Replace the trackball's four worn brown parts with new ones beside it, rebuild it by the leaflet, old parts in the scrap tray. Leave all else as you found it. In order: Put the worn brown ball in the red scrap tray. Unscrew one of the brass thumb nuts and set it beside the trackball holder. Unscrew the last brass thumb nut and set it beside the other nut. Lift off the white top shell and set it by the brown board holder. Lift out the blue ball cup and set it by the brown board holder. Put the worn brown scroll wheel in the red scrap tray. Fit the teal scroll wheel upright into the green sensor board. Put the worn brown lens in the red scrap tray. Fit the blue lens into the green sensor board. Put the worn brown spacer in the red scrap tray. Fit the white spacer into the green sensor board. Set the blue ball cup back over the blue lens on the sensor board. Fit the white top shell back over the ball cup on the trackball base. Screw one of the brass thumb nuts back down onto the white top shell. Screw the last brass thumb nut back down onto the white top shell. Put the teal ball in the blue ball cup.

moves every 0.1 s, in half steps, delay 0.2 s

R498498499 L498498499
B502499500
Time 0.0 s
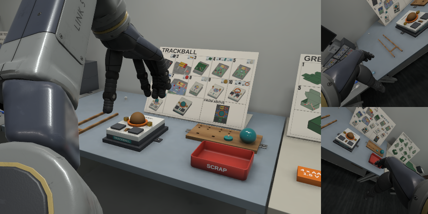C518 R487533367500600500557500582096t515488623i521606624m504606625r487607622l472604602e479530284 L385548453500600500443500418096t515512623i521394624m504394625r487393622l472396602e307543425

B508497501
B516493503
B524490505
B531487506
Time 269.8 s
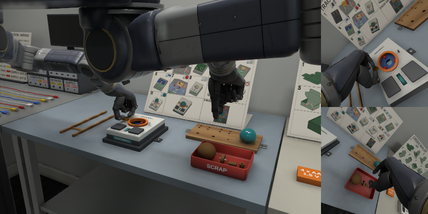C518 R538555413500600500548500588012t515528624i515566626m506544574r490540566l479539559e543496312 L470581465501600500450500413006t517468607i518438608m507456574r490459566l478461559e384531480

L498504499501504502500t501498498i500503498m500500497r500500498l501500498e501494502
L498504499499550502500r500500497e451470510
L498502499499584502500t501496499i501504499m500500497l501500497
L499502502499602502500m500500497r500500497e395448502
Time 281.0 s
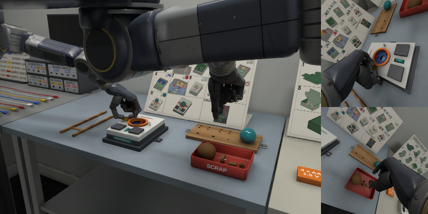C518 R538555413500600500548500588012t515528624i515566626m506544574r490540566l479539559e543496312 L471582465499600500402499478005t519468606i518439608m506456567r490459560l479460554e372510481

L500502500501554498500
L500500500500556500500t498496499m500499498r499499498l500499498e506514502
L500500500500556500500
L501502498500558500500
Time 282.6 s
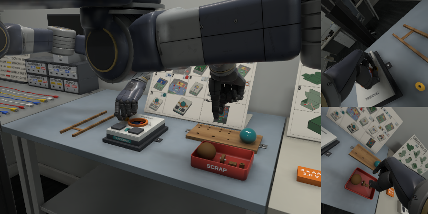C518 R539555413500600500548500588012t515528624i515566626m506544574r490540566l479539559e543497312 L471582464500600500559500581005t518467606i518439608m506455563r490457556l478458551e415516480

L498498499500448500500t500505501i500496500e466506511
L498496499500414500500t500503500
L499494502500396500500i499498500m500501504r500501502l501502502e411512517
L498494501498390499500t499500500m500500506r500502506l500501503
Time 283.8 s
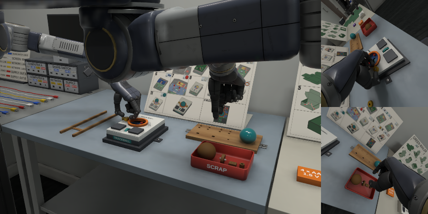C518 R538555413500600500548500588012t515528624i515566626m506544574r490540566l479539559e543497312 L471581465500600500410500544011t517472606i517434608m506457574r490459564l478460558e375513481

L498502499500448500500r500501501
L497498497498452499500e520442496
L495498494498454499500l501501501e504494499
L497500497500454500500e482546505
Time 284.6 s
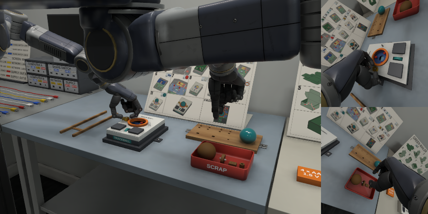C518 R538555413500600500548500588012t515528624i515566626m506544574r490540566l479539559e543497312 L470581465500600500404500473011t517472606i517434608m506457574r490460566l479461560e374503481

L498500499500400500500t500495500i501506499e581566510
L499500498500394500500
L497502497502406501500i500505500e604542500
L497504497501432502500t501502500i500500499
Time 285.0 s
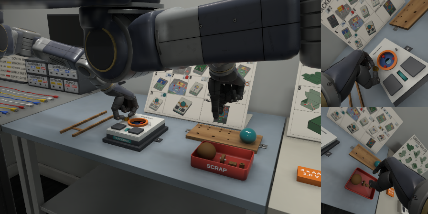C518 R538555413500600500548500588012t515528624i515566626m506544574r490540566l479539559e543497312 L470581465501600499450500413006t517468606i518439608m506457574r490460566l479461560e389521483

L497504497501478502500t501499499i500502499m500500499r500499499l500500499
L499504498499526502500t501497498i500503498m500500497r500500497l500500497
L498502501499570502500t500498499e432464505
L498502501499598502500t500497499i501504499m500500497r500500497
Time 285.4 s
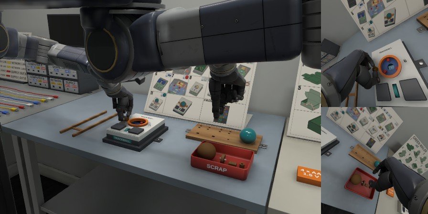C518 R539556413500600500548500588012t515528624i515566626m506544574r490540566l479539559e543497312 L470582465501600500468500405006t518469606i518439607m506457573r490460565l479461559e395524482

L498502501500606500500m500500497r500499497l501499498e400440493
L498504499500604500500t499498499m500500497
L501502498500588500500t499498499i501505498m500500497r500499498l500499498e459426492
L501502498501566498500
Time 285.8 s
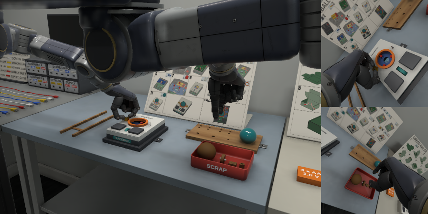C518 R538555413500600500548500588012t515528624i515566626m506544574r490540566l479539559e543497312 L470582465500600500417500444005t518468606i518439607m506457569r490460561l479460556e380515482

L499502498499550498500t499497499i501507497m500500497r500499497l500500498e510428495
L499502498498544499500
L500500500500544500500m500500497l500499498
L499500502500544500500m500499498r499499498l500499498
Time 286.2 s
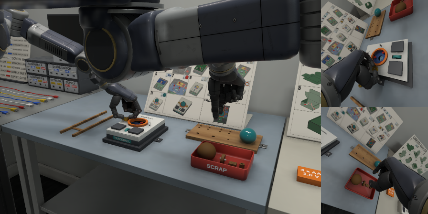C518 R538555413500600500548500588012t515528624i515566626m506544574r490540566l479539559e543497312 L471582465500600500400500492005t518467605i518439608m507457566r490458559l479460554e377496481

L501502502501546498500e486540504
L500502500501548498500
L500500500500548500500
L500500500500550500500
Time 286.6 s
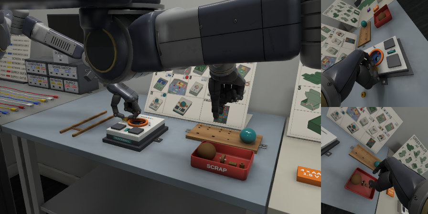C518 R538555413500600500548500588012t515528624i515566626m506544574r490540566l479539559e543497312 L471582465500600501404500526005t518468606i518439608m506456564r490458557l478459552e375501481

L501502498500568500500e527562506
L501502496500590500500
L501502496500602500500e578536511
L501502496498608499500
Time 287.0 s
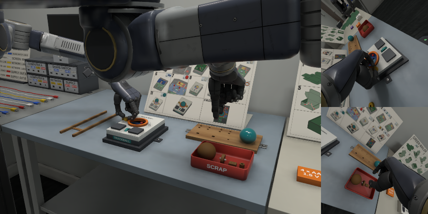C518 R538555413500600500548500588012t515528624i515566626m506544574r490540566l479539559e543497312 L471582465500600501422499563005t518468606i518439608m506456564r490458557l478459552e377511482

L500500494500612500500e610508504
L500502494500612500500
L499502496499614502500e615490487
L497502495499612502500t499497499i501507496m500499499r500499499l500499499
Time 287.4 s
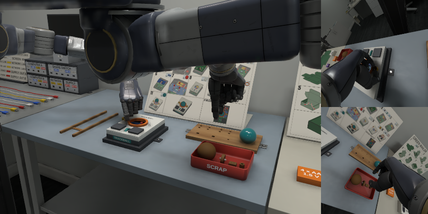C518 R538555413500600500548500588012t515528624i515566626m506544574r490540566l479539559e543497312 L471582464501600500502500600005t518468606i518439608m506456564r490458557l478459552e401517483

L497500495502596501500t499499500i500503499e585484480
L497500495502572501500t500501500i500499500m500501500r500501500l500500501
L499500498500544500500t500502500i500498500m500501501r500501501l500501501
L499500498499518502500t500504501i500496500
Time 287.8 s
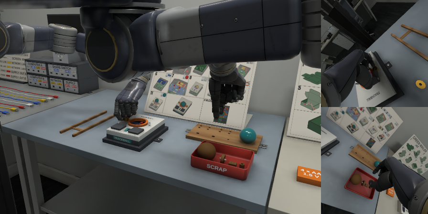C518 R539555413500600500548500588012t515528624i515566626m506544574r490540566l479539559e543496312 L471582464501600500566499575006t519468606i518439608m506455563r490457556l478458551e418514479

Lt500503500
Lt499502500i499497500m500500503r500500502l501501502
Lm500500506r500501504l501501504
Lm500501507r500501503e498512499
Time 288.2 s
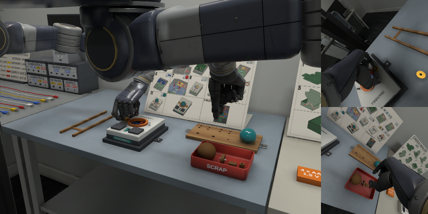C518 R538555413500600500548500588012t515528624i515566626m506544574r490540566l479539559e543496312 L471582464500600500572500569011t519471606i518436608m506456564r490458557l478459552e420514478

Lm500500506r500503504e496528499
Lm500500504r500502503l500500502e492538498
Lm500500503r500501503e493542496
L496500499501494498500l500500502e492536498
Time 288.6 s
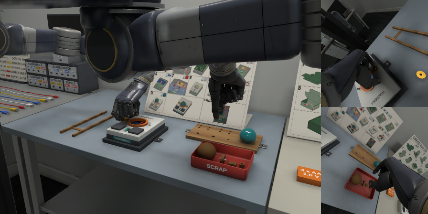C518 R538555413500600500548500588012t515528624i515566626m506544574r490540566l479539559e543497312 L471582464500600500572500570011t518472606i517434608m506456572r490460562l478460556e420517478

L498498499500474500500r500500502e485518502
L498496501500450500500r500500502l501500501
L499498502500422500500l501500501e442516512
L499498502501400498500r500499501
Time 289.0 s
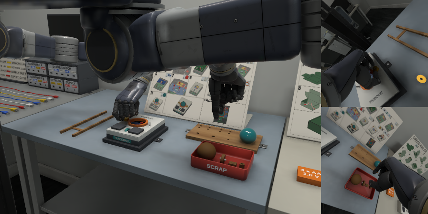C518 R539555413500600500548500588012t515528624i515566626m506544574r490540566l479539559e543497312 L471582464500600500562500579011t518472606i517434608m506457574r490461564l478460558e417524478

L498496501500390500500l500501501e403530509
L498496501500388500500
L498496501501390498500e391522494
L498498501499390498500
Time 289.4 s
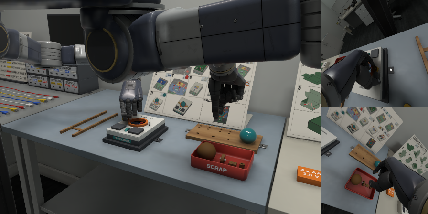C518 R538555413500600500548500588012t515528624i515566626m506544574r490540566l479539559e543497312 L471582464499600501492499600011t518472606i517434608m506457574r490460566l479461559e401528481

L498498501499388498500e399514480
L496498501501390498500
L496498501501398498500
L497500497500406500500e455526476
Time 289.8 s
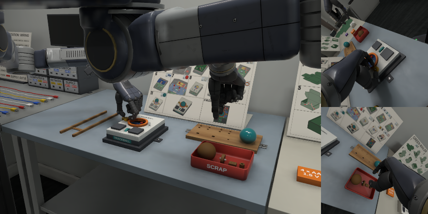C518 R538555413500600500548500588012t515528624i515566626m506544574r490540566l479539559e543497312 L471581465499600501415499552011t518472606i517434608m506457574r490460566l478461559e374533477

L497500497500408500500e481578459
L496500499500404500500e504596453
L496500501500400500500
L496500499502398501500
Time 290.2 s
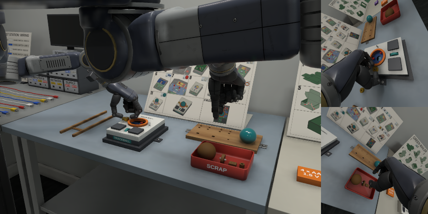C518 R538555413500600500548500588012t515528624i515566626m506544574r490540566l479539559e543497312 L471581465500600500400500493011t518472606i517434608m506457574r490460566l478461559e368540472

L497502497502394501500t500495501i501505500
L499502498502390501500
L497504497502396501500t500496500i501505500e607532492
L495504496501418502500t500501500i500505500
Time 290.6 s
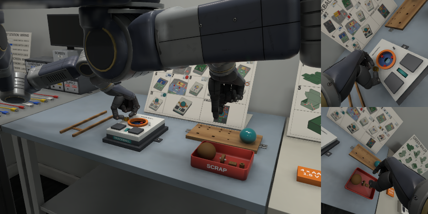C518 R538555413500600500548500588012t515528624i515566626m506544574r490540566l479539559e543497312 L470581465501600499434500425008t518470607i518436608m506457574r490460566l478461559e377554466

L497504497501452502500t501500499i500502499
L497504497501500504500t501498498i500503498m500500498r500499498l501499498
L496504499499536504500m500500497r500500497
L496504499499550502500t500496498i501504498m500500497l501500497e447486511
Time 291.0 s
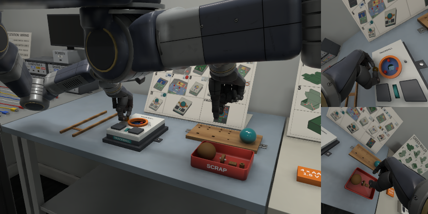C518 R539556413500600500548500588012t515528624i515566626m506544574r490540566l479539559e543497312 L470582465502600501476501403006t517469606i518440608m507457574r490460566l478461559e395559464

L498504499500544500500m500500497r500500497l500500498
L498502499499526502500m500500497l500500498
Lt499496498i501506498m500500497r500500497l500500498
hold
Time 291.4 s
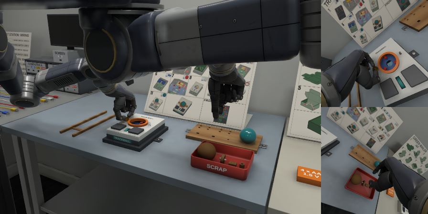C518 R538555413500600500548500588012t515528624i515566626m506544574r490540566l479539559e543497312 L470582465501600500448501415005t519468606i518439607m507457570r490460562l479460556e386557466

Lt498495498i501507498m500500497r500500497l500499498
hold
Li501507497m500500497r500499498l500499498
L498504499500506500500
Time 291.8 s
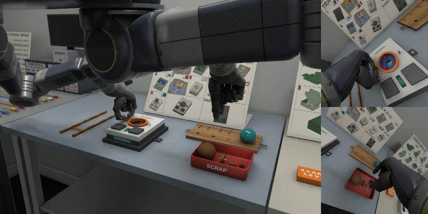C518 R538555413500600500548500588012t515528624i515566626m506544574r490540566l479539559e543497312 L470582465501600500446500416005t519468606i518439608m507457566r490460559l478459554e385557466

L498504499500522500500
L498504499499536502500m500499498r500499498l500499498
L498504499499542502500
L498504499500536500500e463482504
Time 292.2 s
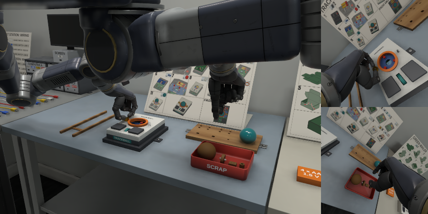C518 R538555413500600500548500588012t515528624i515566626m506544574r490540566l479539559e543497312 L470582465501600500435500424005t519468606i518439608m507456564r490459558l478459552e381556466

L498504499500520500500r499498499
hold
hold
L498504499500518500500
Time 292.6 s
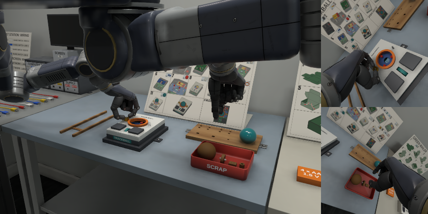C518 R538555413500600500548500588012t515528624i515566626m506544574r490540566l479539559e543497312 L470582465501600500423501436006t519468606i518440608m507456563r490457556l478458551e376553467

L498504499500536500500
L498504499499542502500
L498502499499540502500
L499502498500526500500
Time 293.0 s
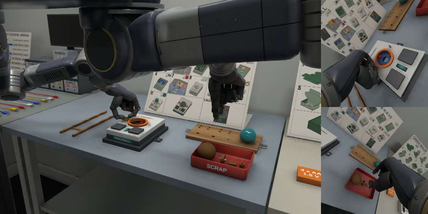C518 R538555413500600500548500588012t515528624i515566626m506544574r490540566l479539559e543497312 L471582465501600500414501449005t518468606i518440608m507456563r490457556l478458551e373552467

hold
hold
L499502498500518500500
L501502498500536500500
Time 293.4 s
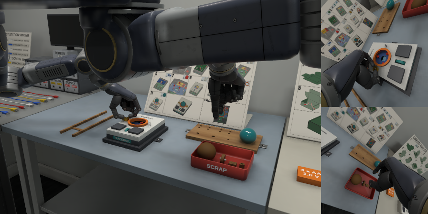C518 R538555413500600500548500588012t515528624i515566626m506544574r490540566l479539559e543497312 L471582465501600500407501463005t518468606i518440608m507456563r490457556l478458551e370549468

L500502500500542500500
L500502500500540500500e494474513
L498502499500524500500t497495497i501507496m500499500
L498502499500510500500
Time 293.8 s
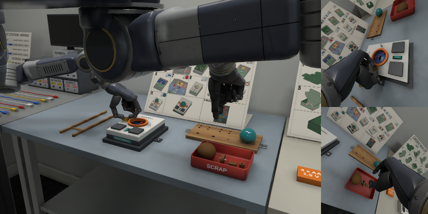C518 R538555413500600500548500588012t515528624i515566626m506544574r490540566l479539559e543497312 L471582465501600500401501490005t519468606i518440608m507456563r490457556l478458551e368545470

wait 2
Lt497496498i501506497
L498498499t499499499i500502499
L498488499t500501500i500499500
L498476501t500503500i500498500
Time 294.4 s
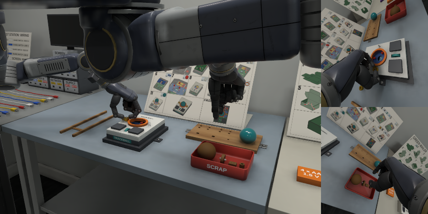C518 R538555413500600500548500588012t515528624i515566626m506544574r490540566l479539559e543497312 L471582465501600500400501494006t519468606i518440608m507455563r490457556l478458551e368544470

L496460507502498501500t500504500i499496500
L494456519500494500500i499495500m500501505r500502504l501502504
L489470549500488500500t499504500i499494500m500502507r500501504l500501503
L483490576500482500500m500502507r500502507l501502506e487488500
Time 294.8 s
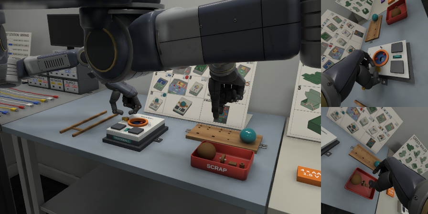C518 R538555413500600500548500588012t515528624i515566626m506544574r490540566l479539559e543497312 L471576467500600500400501492010t518471607i518437608m507455563r490457556l478458551e368541472

L478502594500476500500m500500506r500500504e484492497
L477510596500476500500i500499500m500500505r500500504l500500503e487496496
L481532576500482500500r500500502l500500502e492510491
L486550552500486500500r500500502l500500502e495520488
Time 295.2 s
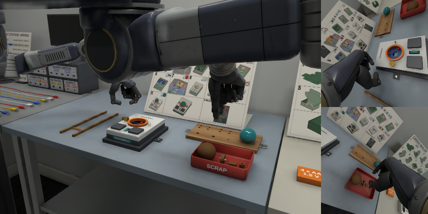C518 R538555413500600500548500588012t515528624i515566626m506544574r490540566l479539559e543497312 L468573481500600500402500480015t518474606i517432608m507457571r490459562l479461556e366539472

L492548527
L495532509r500501501
L498516499r500501501
hold
